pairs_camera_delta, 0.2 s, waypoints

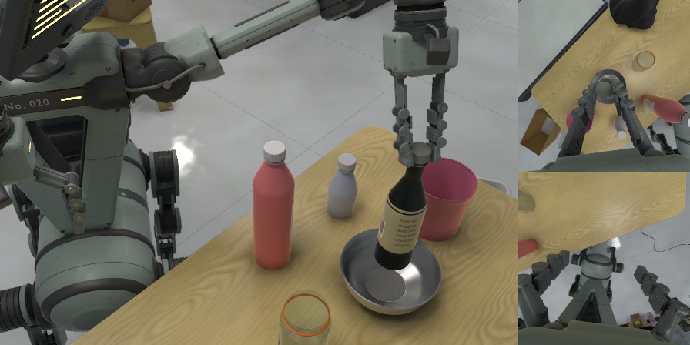R -285 78 673, 0 72 69, -97 16 -16, 116. L 221 -32 757, 10 93 34, -97 16 -16, 27. Camera 1573, 0 -72 -69

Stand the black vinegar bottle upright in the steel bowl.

R: position x=+0 y=+0 z=+0 | L: position x=+0 y=+16 z=+16 rotation rx=-0.1 ry=+0.0 rz=+0.0 grip=-10
